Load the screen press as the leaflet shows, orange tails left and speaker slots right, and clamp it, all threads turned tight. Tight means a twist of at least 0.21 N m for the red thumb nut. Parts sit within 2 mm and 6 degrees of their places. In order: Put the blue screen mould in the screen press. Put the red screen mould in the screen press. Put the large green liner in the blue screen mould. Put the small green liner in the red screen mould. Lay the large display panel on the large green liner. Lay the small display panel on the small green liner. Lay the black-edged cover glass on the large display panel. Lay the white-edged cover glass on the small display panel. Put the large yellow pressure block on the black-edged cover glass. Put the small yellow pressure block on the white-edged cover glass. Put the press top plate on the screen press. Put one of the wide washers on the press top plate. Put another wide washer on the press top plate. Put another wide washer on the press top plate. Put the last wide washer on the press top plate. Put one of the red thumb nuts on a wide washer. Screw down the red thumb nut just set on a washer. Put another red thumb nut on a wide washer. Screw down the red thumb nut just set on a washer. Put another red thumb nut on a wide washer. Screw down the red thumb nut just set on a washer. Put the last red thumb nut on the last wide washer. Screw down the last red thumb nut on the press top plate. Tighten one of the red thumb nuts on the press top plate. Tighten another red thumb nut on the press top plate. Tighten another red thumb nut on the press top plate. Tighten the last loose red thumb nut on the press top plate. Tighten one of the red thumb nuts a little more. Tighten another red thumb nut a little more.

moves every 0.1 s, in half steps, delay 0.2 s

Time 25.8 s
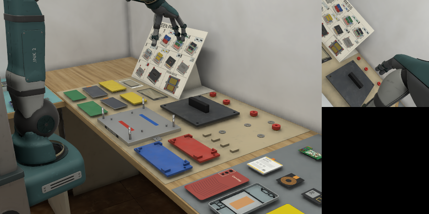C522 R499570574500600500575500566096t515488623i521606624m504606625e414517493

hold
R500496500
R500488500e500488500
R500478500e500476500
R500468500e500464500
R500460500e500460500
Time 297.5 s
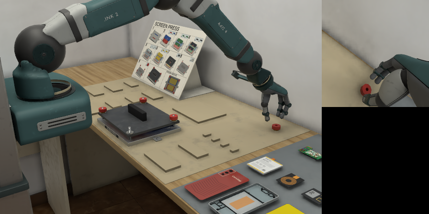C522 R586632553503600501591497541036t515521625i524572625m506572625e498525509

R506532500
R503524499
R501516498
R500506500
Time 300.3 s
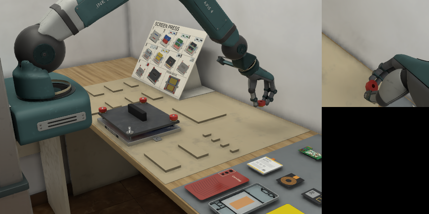C522 R571619552504600502590495543022t516529624i524565625m507565625e489508508

R387500501499490502500
R387500501499488502500
R387502501499488502500
R386502503499488502500
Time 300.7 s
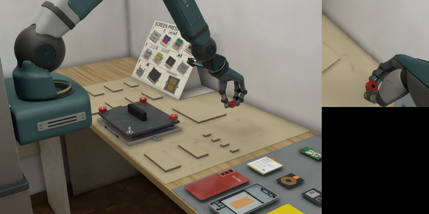C522 R547619552504600502587495550022t516529624i524565625m507565625e480497508

R388502503499486502500
R388502503499486502500
R388502503499484502500
R390502502499484502500
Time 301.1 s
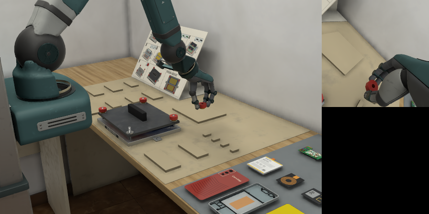C522 R523619552504600502581496558022t516529624i524565625m507565625e470489509

R401500502500484500500
R416500503500486500500
R438502505499490502500
R460502504499494502500
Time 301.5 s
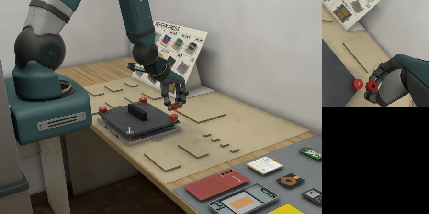C522 R501619552504600503574495568022t516529624i524565625m507565625e462484510

R480500503499496502500
hold
hold
hold
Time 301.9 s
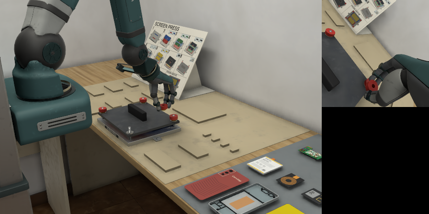C522 R494619552503600502571496571022t516529624i524565625m507565625e458483511

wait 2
B496500500
B484500500
B469500500
B456500500
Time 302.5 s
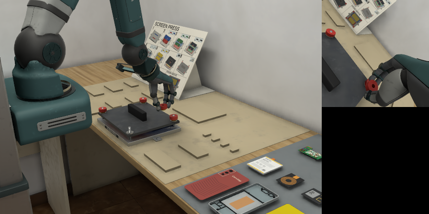C522 R494620552502600502571497571022t516529624i524565625m507565625e458483511

B449500500
B449500500
B455500500
B467500500
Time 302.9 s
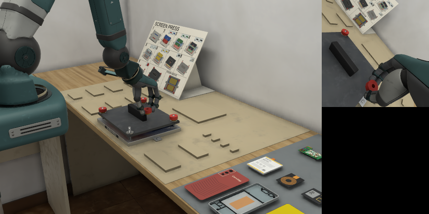C522 R479619543502600502571497571022t516529624i524565625m507565625e443483502

R502502501 B483500500
hold
hold
hold
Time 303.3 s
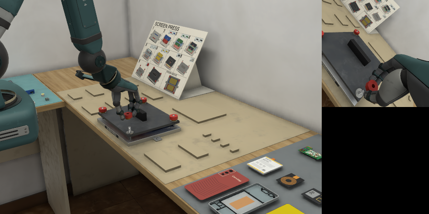C522 R466619535503600503571496571022t516529624i524565625m507565625e431483494

hold
hold
Rt500511497i500495499
hold
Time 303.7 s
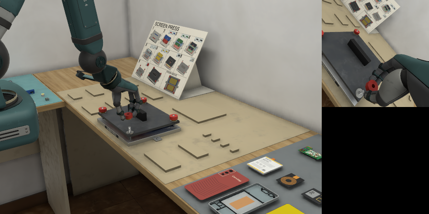C522 R466619535503600503571496571022t516529624i524565625m507565625e431483494

hold
R500514500
R502528501499500502500
R502530501
